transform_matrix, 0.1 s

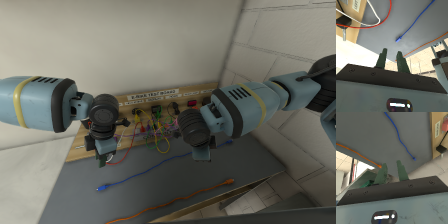R 360 -172 122, 14 -43 -89, 95 -20 25, 27. L 348 220 137, -20 33 -92, -80 -60 -4, 27. Base. Head -4 40. Camera 135 -6 523, 76 -5 -64, -7 -100 0
right matrix: 0.281 0.949 0.144 0.360 0.883 -0.197 -0.426 -0.172 -0.375 0.247 -0.893 0.122; gripper: 0.027
left matrix: 0.561 -0.802 -0.204 0.348 -0.730 -0.596 0.335 0.220 -0.390 -0.039 -0.920 0.137; gripper: 0.027
base: 0.000 0.000 0.000
head: -0.069 0.697

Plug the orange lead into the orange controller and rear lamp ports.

right matrix: 0.194 0.973 0.124 0.341 0.848 -0.103 -0.519 -0.185 -0.492 0.207 -0.846 0.110
left matrix: 0.515 -0.810 -0.280 0.304 -0.689 -0.585 0.428 0.249 -0.511 -0.027 -0.859 0.121
head: -0.071 0.695
